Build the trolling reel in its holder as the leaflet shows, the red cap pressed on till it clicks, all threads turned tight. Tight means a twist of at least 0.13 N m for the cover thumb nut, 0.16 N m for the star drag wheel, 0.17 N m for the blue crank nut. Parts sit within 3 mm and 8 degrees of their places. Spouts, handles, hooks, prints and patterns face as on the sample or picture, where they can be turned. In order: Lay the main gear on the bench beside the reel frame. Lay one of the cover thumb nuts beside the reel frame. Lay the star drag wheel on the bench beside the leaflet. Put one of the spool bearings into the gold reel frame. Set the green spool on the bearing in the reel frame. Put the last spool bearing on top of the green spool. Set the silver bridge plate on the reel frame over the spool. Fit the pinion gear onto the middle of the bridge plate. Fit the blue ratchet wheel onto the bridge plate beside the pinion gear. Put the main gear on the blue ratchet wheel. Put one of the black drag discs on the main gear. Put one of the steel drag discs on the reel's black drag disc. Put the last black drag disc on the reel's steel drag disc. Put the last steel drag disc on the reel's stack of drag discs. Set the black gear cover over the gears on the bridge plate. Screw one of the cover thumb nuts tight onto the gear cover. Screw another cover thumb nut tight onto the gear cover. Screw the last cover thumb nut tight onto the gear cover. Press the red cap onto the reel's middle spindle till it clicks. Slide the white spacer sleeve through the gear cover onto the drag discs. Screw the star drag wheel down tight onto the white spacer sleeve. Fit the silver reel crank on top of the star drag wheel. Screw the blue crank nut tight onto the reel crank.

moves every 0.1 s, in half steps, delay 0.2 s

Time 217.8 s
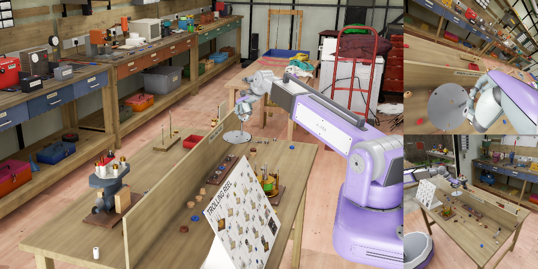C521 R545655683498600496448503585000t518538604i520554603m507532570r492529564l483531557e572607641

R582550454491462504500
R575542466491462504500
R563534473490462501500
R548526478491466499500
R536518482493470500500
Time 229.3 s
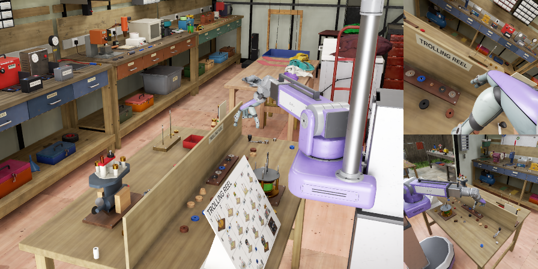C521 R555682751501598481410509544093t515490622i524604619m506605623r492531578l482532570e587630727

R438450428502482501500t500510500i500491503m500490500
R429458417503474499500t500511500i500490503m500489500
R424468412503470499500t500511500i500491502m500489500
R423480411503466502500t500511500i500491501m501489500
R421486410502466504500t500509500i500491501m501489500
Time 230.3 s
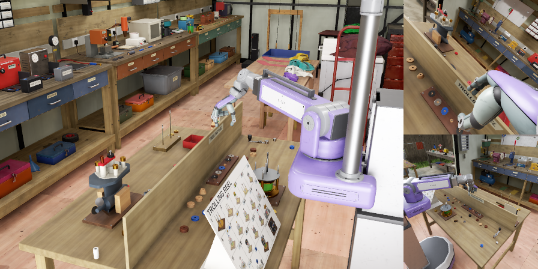C521 R524669716507599488400507504049t515514622i524579623m506577623r492531578l482532570e561619703

R422504409501464503500t500508500i500494500
R424506410502464504500t500508500i500496500
R425506408502466504500t500502499i500495499m500497499
R426506406500468504500t501509497i499493499m500494498r500499497l501500498
R429506405500470504500t500502500i499500500m500501500r499500500l500500501
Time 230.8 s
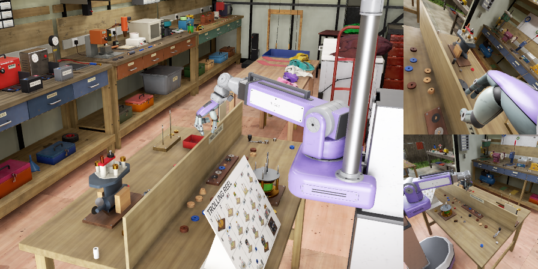C521 R506670696509599492403506476031t515523622i524570623m506569623r492531578l482532570e543620690

R430508404500472504500i500502500m500502500
R431508402500474504500m500503501r500501501
R432506403500476504500
R435506402501478503500
R436506401501480503500
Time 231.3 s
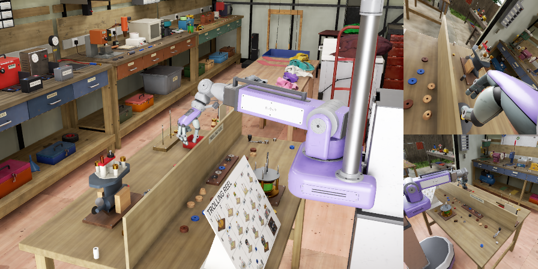C521 R486672670507600496414504449025t515527622i523567623m506568623r491531579l482532570e526622675

R435508398500482504500
R438508397498484503500
R442508399498486503500
R443512398499486502500
R443516398499486502500
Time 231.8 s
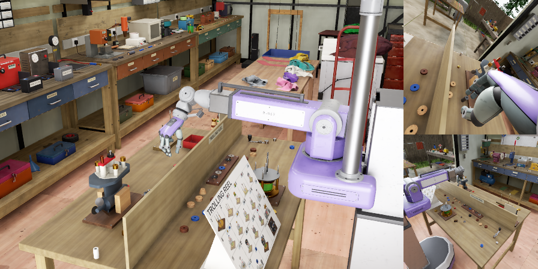C521 R471673645506600499424504436026t515527622i524568623m506568623r492532579l482532570e510623658

R441524401499484502500
R440532406500484504500
R439542407500482504500
R442550411500480504500
R443558416498478503500
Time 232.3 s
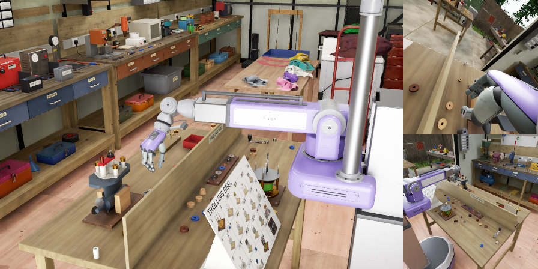C521 R457677623505600499432503427026t515527622i524568623m506568623r492532579l482532570e494627639

R443566421498478503500
R443572428498478503500
R444578434500476504500
R446582439500476504500
R451582445498476503500
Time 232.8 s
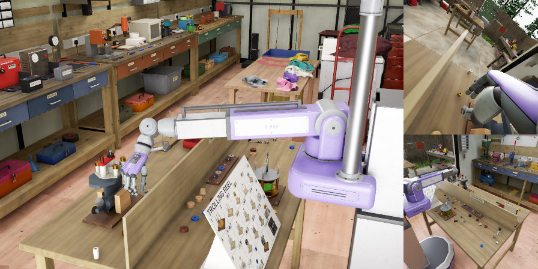C521 R442693600503600500447502415026t515527622i524568623m506568623r492532579l482532570e477640624

R462570458498480503500
R472554469498484503500
R486528485
R496510495
hold
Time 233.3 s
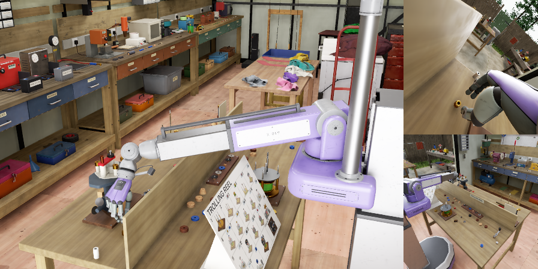C521 R430711587501600500464500407026t515527622i524568623m506568623r492532579l482532570e461656615

hold
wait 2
R502496504
hold
hold
R503496502
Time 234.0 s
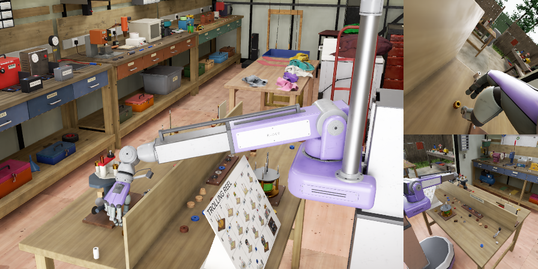C521 R429713586500600500465500406026t515527622i524568623m506568623r492532579l482532570e460658614

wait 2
R505514499
R508530498
R510540499
R508536498
R507534500
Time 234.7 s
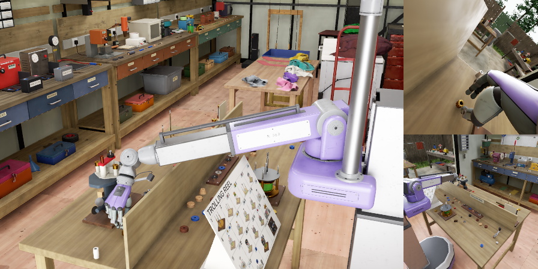C521 R430716586500600500465500406026t515527622i524568623m506568623r492532579l482532570e461660614

R504528500
R502516501
hold
hold
Rt500505500i500499501m500496500
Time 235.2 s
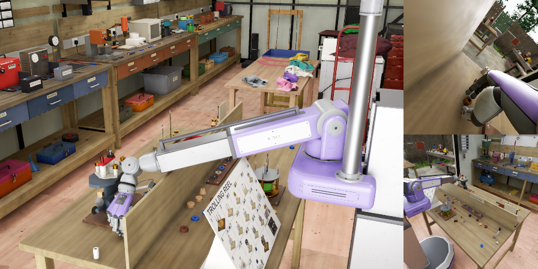C521 R431724586500600500465500406026t515527622i524568623m506568623r492532579l482532570e462667614

Rt500507500i500498501m500495500
Ri500496500m500495500
Rt500506500i500493499m500495500
Rt500505500i500493499m500495500
Rm500495500
Rt500500499i500497500m500499500
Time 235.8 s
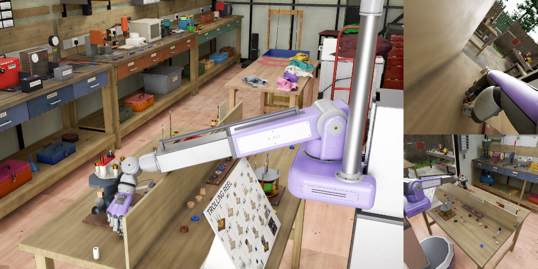C521 R431724586500600500465500406014t515534622i524564623m506562623r492532579l482532570e462667614

Rt500504498i500499500m500498499
Rt501511495i499496499m499495497r500499497l501500498
Rt502518493i498494498m499491496r500499496l502499496
Rt502518493i498492498m499491496r500499496
Ri498491498r500499496l502499496
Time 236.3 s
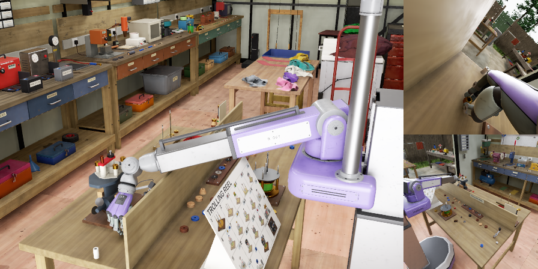C521 R431724586500600500465500406008t515536622i524560622m506559623r492532578l482532570e462667614

Rt501515494r500499496l501499496
Ri499490497r500499496l501499496
Rr500499496l501499496
R503494502t501510496i499494498m500495498r500499496l501500497
R505474503r500499496l501500497
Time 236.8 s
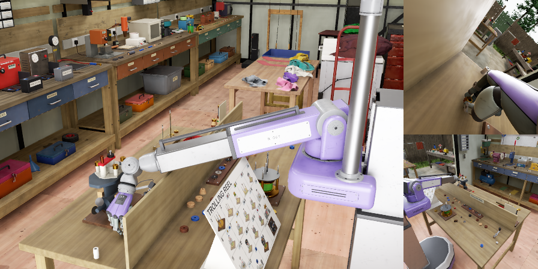C521 R431724586500600500465500406005t515538621i523560622m505558622r492530573l483530563e462667614

R508448507r500499496
R512416514r500499496
R518396520r500500496l500501499
R528384524
R533382522t501512495i499492498m500493497r500500497l500501499
